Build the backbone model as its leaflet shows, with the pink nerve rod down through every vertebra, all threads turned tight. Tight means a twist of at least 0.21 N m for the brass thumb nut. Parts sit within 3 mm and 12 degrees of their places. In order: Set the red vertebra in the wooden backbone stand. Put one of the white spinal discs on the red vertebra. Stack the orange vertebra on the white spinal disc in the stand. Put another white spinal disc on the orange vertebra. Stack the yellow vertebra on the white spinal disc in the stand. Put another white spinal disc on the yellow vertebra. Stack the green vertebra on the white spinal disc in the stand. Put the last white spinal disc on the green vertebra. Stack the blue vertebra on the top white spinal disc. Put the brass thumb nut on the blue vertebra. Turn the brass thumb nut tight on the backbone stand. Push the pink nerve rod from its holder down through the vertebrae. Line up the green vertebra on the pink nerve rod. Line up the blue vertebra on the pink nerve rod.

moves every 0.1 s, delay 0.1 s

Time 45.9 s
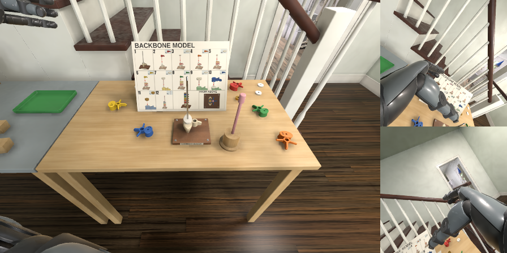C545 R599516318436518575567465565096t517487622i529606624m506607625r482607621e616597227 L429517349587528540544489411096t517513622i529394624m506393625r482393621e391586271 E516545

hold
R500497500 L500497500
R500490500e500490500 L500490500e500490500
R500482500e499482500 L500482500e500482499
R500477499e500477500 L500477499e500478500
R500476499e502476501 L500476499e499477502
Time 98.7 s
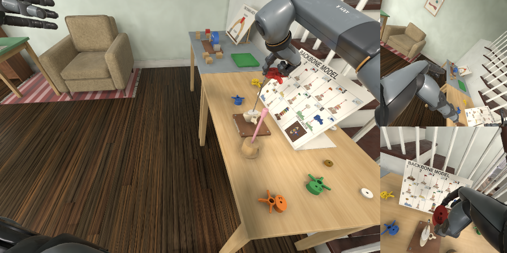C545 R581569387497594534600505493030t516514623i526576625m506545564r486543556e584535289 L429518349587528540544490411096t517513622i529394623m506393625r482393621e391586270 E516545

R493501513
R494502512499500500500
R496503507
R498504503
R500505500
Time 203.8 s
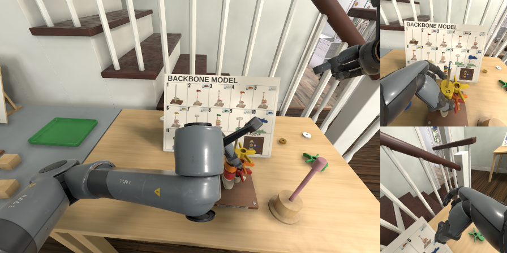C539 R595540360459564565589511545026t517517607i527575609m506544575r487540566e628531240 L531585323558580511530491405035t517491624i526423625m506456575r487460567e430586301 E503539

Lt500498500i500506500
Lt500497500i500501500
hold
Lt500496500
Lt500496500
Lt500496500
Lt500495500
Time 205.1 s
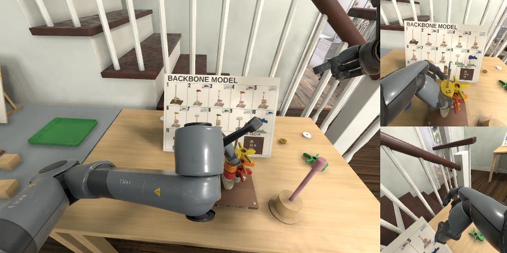C539 R595540360459564565589512545026t517517607i527575609m506544575r487540566e628531240 L531585323558580511530491405026t517484624i526427625m506456572r487460564e430586301 E503539

Li499513497m500500497r500500497
Lm500500497r500500497
hold
L500500500500503501500m500500497r500500497
L500500500500506501500
L499500501500507500500m500500497r500499498
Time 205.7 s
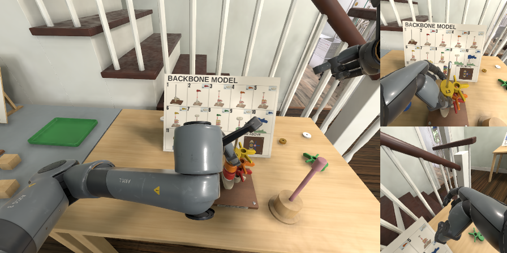C539 R595540360459564565589512545026t517517607i527575609m506544575r487540566e628531240 L531585323558581508526491404026t516484623i526427625m506456567r487460559e429586300 E503539

L499500501500507499500
L500500500500507500500m500500497r500499499e490498498
L500500500500508500500
L500500501500508500500
L499500501500507500500t502488498m500499499r500499499
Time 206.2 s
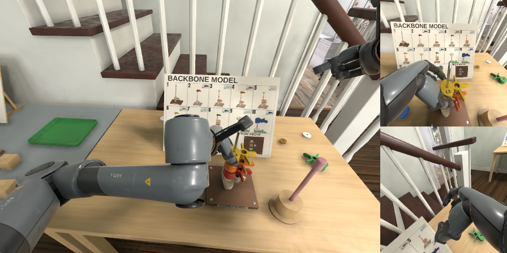C539 R595540360459564565589512545026t517517607i527575609m506544575r487540566e628531240 L531585323559581500512491401026t516484623i526427625m506456564r487459557e424585299 E503539

L500500500500507500500
L500500500500506500500
hold
L499500500500501500500t502491499i499510498
Lt501497500i500503500
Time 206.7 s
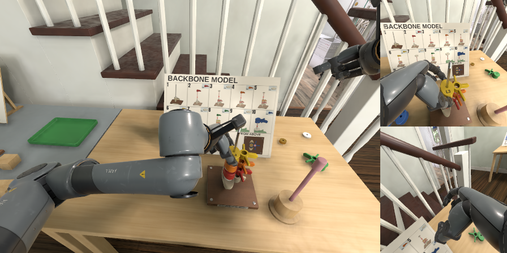C539 R595540360459564565589512545026t517517607i527575609m506544575r487540566e628531240 L531585323559581495503491400027t517484623i526427625m506455563r486458556e422585298 E503539

Lt500501500i500499500
Li500499500
Lt499502500i500498500
Lt499502500i500498500
Lt500506500i501493500m500501502r500501502
Lt500506500i501491500m500501506r500501505
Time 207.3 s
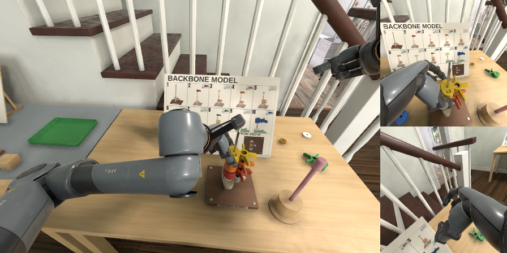C539 R595540360459564565589511545026t517517607i527575609m506544575r487540566e628531240 L531585323559581495503491400032t516487623i526423625m506455563r487458557e422585298 E503539

Li501493500m500500507r500502506
Lt500502500m500500506r500502506
Lm500500506r500501505
Lm500501505r500500504
hold
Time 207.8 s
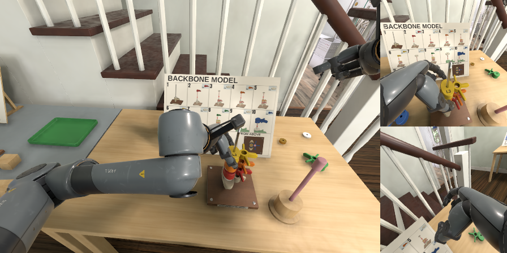C539 R595540360459564565589512545026t517517607i527575609m506544575r487540566e628531240 L531585323559581495503491400039t516492623i527416625m506456573r487460565e422585298 E503539

hold
L497495500
L492490500
L487486500
L483483501501500500500
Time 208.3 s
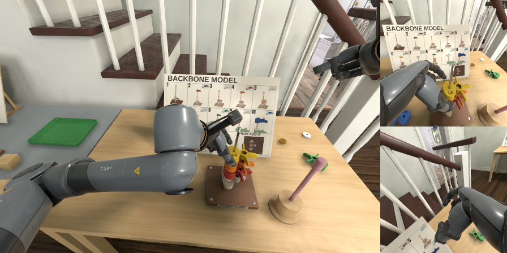C539 R595540360459564565589512545026t517517607i527575609m506544575r487540566e628531240 L528581323559581495503491400039t516492623i527416625m506457574r487460566e420584297 E503539

L479482502
L477482502e482491494
L482486502
L488491501
L494495501
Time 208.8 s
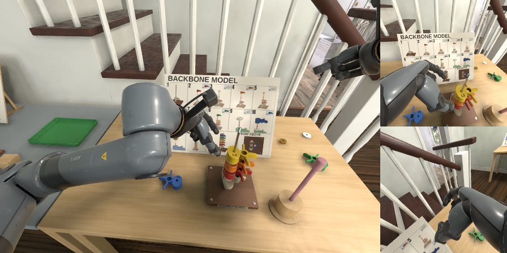C539 R595540360459564565589511545026t517517607i527575609m506544575r487540566e628531240 L518573325559581495503492400039t516492623i527416625m506457574r487460566e412581295 E503539

hold
L500500500
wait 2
Lt500502500i500497500
Lt500508501i501490501
Lt500515500i501485500
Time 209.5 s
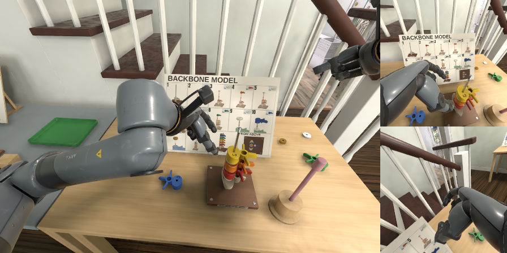C539 R595541360459564565589511545026t517517607i527575609m506544575r487540566e628531240 L517573325559581495503492400043t516494624i527412626m506457574r487460566e412581295 E503539

Lt501518499i502485499
Lt501514498i501489498
hold
Li500497499
hold
L499499500t500498501i500503501
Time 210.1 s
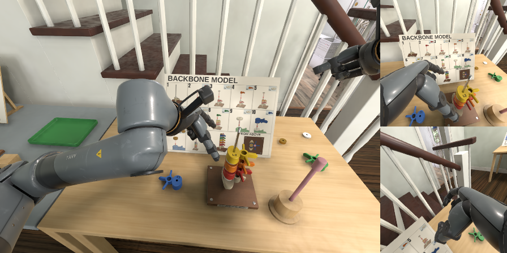C539 R595541360459564565589511545026t517517607i527575609m506544575r487540566e628531240 L517573325559581495503492400071t517513622i529395624m506457574r487460566e412581295 E503539

L496494502t500492502i499509501
L492488505t500489502i499511501
L485480508t500487501i499512500
L479472512500500501500t500490500i499511494
L474466514i499512489
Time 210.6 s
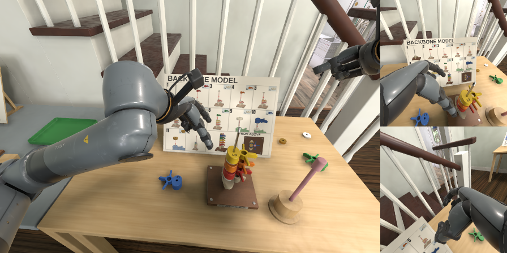C539 R595541360459564565589512545026t517517607i527575609m506544575r487540566e628531240 L511564328558581495503491400050t517500625i527411624m506457574r487460566e410577295 E503539

L471462516500500501500i500512485
L470460517500499501500t500499496i500504492
L470460517t500494492i500503494
L470460517500500501500t500489485i500501498
L469462519t500490489i500500499
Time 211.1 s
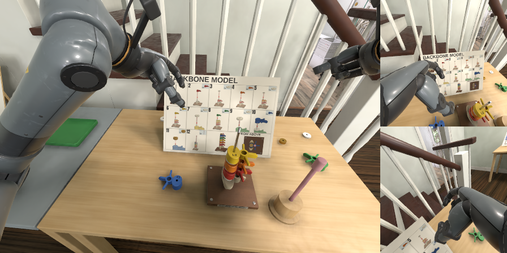C539 R595541360459564565589511545026t517517607i527575609m506544575r487540566e628531240 L494542337558582495504491400034t517490617i527422610m506457574r487460566e407567296 E503539

L468467524501499501500t500499502i500504499m500500499r500500499
L467474528501499501500t500503502i500501499m500500501r500500501e488476494
L467488534500499502500t500501499i500499500e484481490
Re500501500 L469502538t500496495i500501500m500500499r500500499
L475518539t500500497i500499500m500499500r500499500
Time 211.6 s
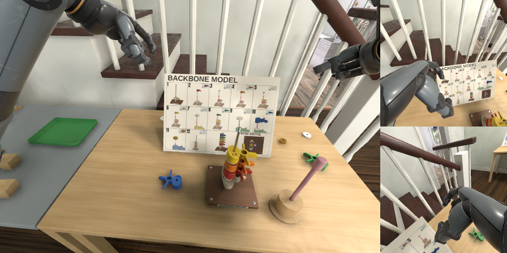C539 R595540360459564565589511545026t517517607i527575609m506544575r487540566e628531240 L476532354556583495505491400031t518487612i527423609m506457575r487460567e402558294 E503539

L482530538t500499498i500501500r500499500
L487538535501499501500t500499499i500503499m500499500r500500499
L490541532t500499497i500499500m500500501r500501500e504523499
L493543530t500500499i500501500m500501500e507526500
L494543530t500499497i500498500r500500501e505520499
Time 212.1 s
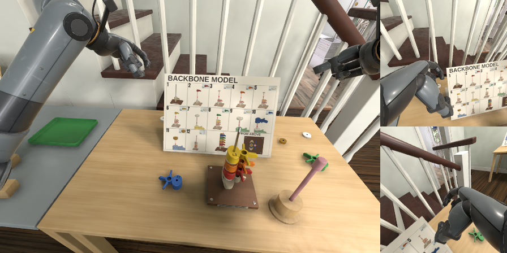C539 R595540360459564565589511545026t517517607i527575609m506544575r487540566e628531240 L469552373555583496505492400029t518485609i527424609m506456575r487460566e403569292 E503539

L493542530i500499500
L493542529t500499499
L493542530500499501500
L493542530
L493542530
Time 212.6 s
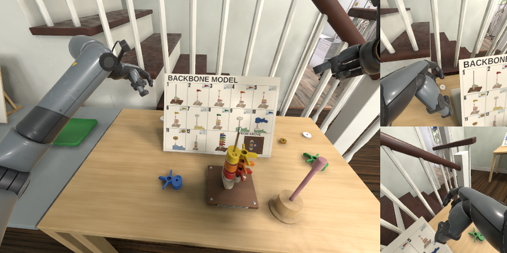C539 R595540360459564565589511545026t517517607i527575609m506544575r487540566e628531240 L465576390554584496506491401028t518484608i527423609m506457575r487460567e407576293 E503539

L493543530501499500500
L493542530
L493542531501499501500
L493542531
L493541530
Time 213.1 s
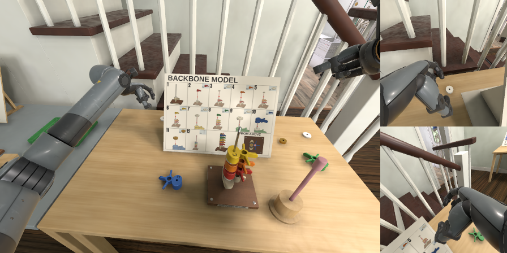C539 R595540360459564565589511545026t517517607i527575609m506544575r487540566e628531240 L460600407554584496506492401028t518484608i527423609m506457575r487460567e417579298 E503539

L494537527
L496530523
L501518515
L506507506501499501500
L506501502
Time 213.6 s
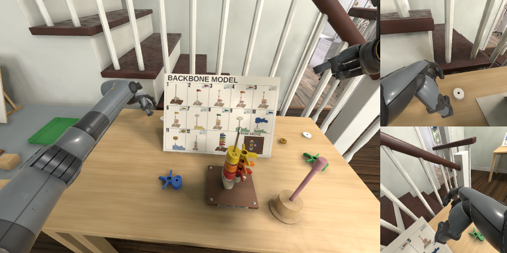C539 R595540360459564565589511545026t517517607i527575609m506544575r487540566e628531239 L460614416553585496506492401028t518484608i527423609m506457575r487460567e428577304 E503539

L503501501
hold
hold
hold
hold
L505504498
